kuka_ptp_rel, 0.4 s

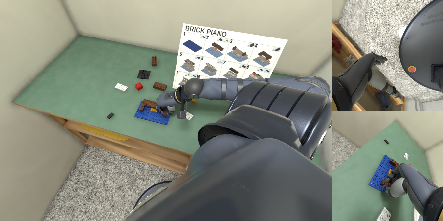R joints -23 64 -9 125 44 -42 9, 371 -297 825, 1 -1 -100, 87 49 0, 6, tips 16 33 124, 17 62 125, 6 45 63, -10 43 56, -22 42 51. L joints -25 6 1 60 0 -50 29, 32 270 460, -72 -21 -66, -53 -44 72, 96, tips 15 12 123, 21 -106 124, 4 -106 125, -13 -107 122, -28 -104 102. Torso joints 737. Base. Head -43 58. Camera 100 -48 1434, 39 -36 -85, -69 -73 0

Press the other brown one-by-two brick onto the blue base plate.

R: PTP_REL {A1 -0.19, A2 0.36, A3 0.39, A4 0.37, A5 0.21, A6 -0.15, A7 0.26}
R: GRIP(8.2)
R: SET_thumb({thumb_x -0.2, thumb_y -1.2, thumb_z 0.1})
R: SET_index({index_x 0.0, index_y 1.2, index_z 0.1})
L: PTP_REL {A1 0.04, A2 0.00, A3 0.00, A4 -0.08, A5 -0.01, A6 0.05, A7 0.00}
